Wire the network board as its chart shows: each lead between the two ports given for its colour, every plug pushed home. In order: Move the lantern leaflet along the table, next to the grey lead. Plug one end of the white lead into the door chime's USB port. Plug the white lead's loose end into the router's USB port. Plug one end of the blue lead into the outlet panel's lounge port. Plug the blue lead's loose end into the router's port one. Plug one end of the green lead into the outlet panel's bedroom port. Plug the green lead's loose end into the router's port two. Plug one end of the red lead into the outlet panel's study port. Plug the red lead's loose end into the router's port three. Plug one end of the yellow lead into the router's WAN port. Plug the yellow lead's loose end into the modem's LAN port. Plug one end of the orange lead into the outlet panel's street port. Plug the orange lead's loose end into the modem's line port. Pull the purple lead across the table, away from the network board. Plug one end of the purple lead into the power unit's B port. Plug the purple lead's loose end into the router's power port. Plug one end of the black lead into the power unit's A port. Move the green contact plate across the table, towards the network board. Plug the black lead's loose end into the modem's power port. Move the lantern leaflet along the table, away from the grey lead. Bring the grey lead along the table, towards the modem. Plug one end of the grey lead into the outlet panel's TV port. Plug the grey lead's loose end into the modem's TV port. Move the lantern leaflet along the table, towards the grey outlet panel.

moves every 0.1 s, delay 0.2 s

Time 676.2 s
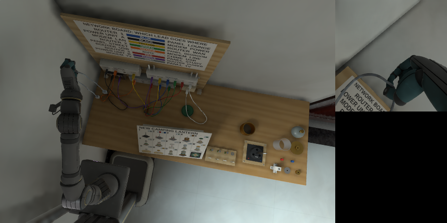C578 R421665329498561579498421561000t514535590i516542591m505537553e416701212

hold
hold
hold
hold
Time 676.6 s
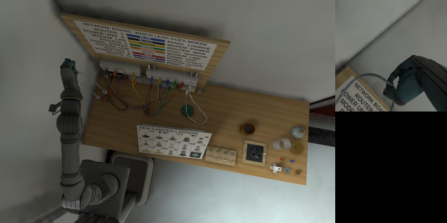C578 R421665329498561579498421561000t514535590i516542591m505537553e416701212

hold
R492518502494498500500
R484537503489496500500
R476552504484495499500
